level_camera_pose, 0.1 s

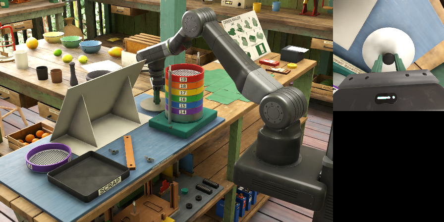R -47 750 1733, 0 100 -1, -15 1 99, 33. Camera 796, 0 42 91, 100 0 0
R488688683500600499485501599033

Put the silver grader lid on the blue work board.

R488688683500600500485500599001
